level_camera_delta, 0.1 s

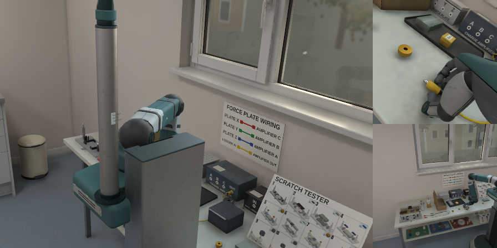R -50 1018 1486, -22 97 13, 60 3 80, 11, tips 18 28 106, 18 65 107, 6 43 75. Base. Camera 1012, 2 36 93, 100 -6 0

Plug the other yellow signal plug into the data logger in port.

R500503500500500500495t500505500i500496501m500500500 B500500500
